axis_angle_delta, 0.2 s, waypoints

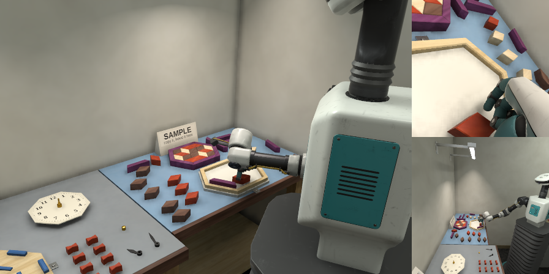R 341 -557 38, -1 0 -100, 3 -100 0, 28, tips 16 18 106, 16 76 108, 6 44 73, -10 41 63, -22 40 57. Base. Camera 30 646 730, 33 -86 -39, -93 -37 2

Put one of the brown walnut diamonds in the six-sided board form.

position: 1.1 2.6 1.0; rotation: 0.02 0.00 1.00 6.2; gripper: 2.9; thumb: 0.0 -0.1 0.1; index: 0.0 0.0 -0.1; middle: 0.0 0.0 0.0; ring: 0.0 0.0 0.1; little: 0.0 0.0 0.2
base: 0.0 0.1 -0.1
